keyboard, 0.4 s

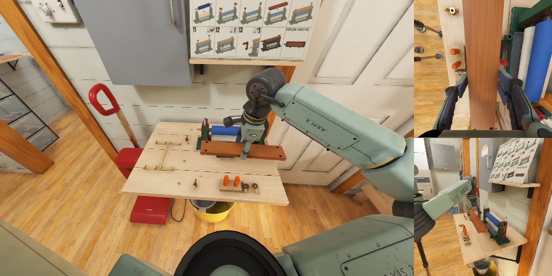R 131 380 348, -2 99 11, 7 -11 99, 59. Base. Head 21 43. Camera 539, 0 69 73, 100 0 0

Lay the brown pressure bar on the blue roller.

> a5 r53 w93 l2 x11
